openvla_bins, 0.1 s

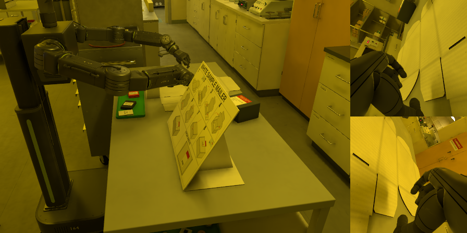R 113 -116 1392, 42 73 54, 27 -67 69, 25, tips 14 13 90, 13 65 91, 5 37 62, -8 34 56, -17 33 50. L 63 -284 1694, 44 79 44, -52 -18 84, 25, tips 14 -13 90, 13 -65 91, 5 -37 62, -8 -34 55, -18 -32 50. Base. Camera 621, -2 -87 -49

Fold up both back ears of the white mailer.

128 134 131 128 128 128 81 128 128 128 128 128 128 128 128 128 128 128 128 128 128 128 128 133 131 128 128 128 80 128 128 128 128 128 128 128 128 128 128 128 128 128 128 128 128 128 128
